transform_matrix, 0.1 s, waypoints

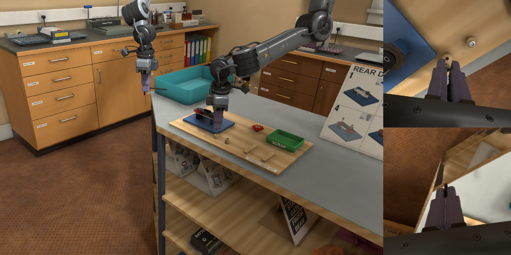R 490 -225 992, 0 0 -100, -85 -52 0, 4. L 446 97 929, 0 0 -100, 75 66 0, 9. Base. Camera 1254 641 1409, -69 -56 -46, -65 76 4
right matrix: 0.522 -0.853 0.001 0.490 -0.853 -0.522 0.004 -0.225 -0.003 -0.003 -1.000 0.992; gripper: 0.004
left matrix: -0.660 0.752 -0.005 0.446 0.752 0.660 0.001 0.097 0.004 -0.003 -1.000 0.929; gripper: 0.009
base: 0.000 0.000 0.000

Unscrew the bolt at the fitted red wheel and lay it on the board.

right matrix: 0.527 -0.850 0.002 0.490 -0.850 -0.527 0.004 -0.224 -0.003 -0.004 -1.000 0.992; gripper: 0.000
left matrix: -0.675 0.738 -0.005 0.445 0.738 0.675 -0.002 0.098 0.002 -0.005 -1.000 0.912; gripper: 0.004
base: 0.000 0.000 -0.001
